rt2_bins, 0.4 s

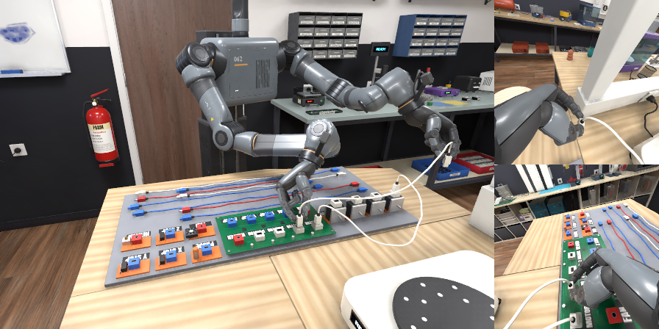R 641 -246 56, 63 -28 -72, -63 -73 -27, 0, tips 14 35 123, 24 58 125, 6 45 63, -14 43 56. L 792 108 179, 55 -43 -71, -39 -89 23, 1, tips 14 -34 122, 24 -58 124, 6 -45 63, -14 -42 56. Base. Camera 1033 -676 444, -74 53 -41, 58 81 -1

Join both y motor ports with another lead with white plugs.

0 129 128 121 129 127 126 255 128 130 127 128 126 126 128 128 128 128 128 128 128 128 128 128 128 128 255 128 128 128 128 128 128 128 128 128 128 128 128 128 128 128
